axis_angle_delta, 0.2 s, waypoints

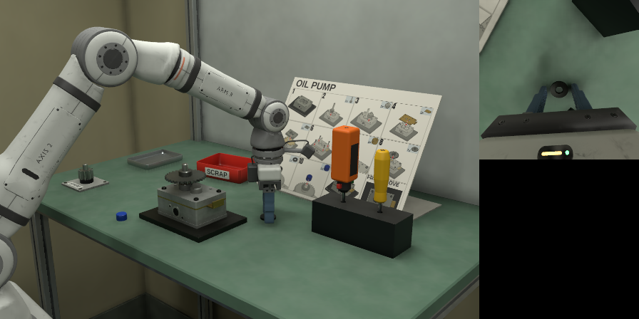R 641 -112 13, 0 0 -100, -65 -76 0, 48. Camera -182 -963 491, 63 72 -29, 75 -66 -2

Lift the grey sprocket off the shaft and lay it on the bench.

position: -0.2 0.3 1.9; rotation: 0.97 0.22 -0.05 0.1
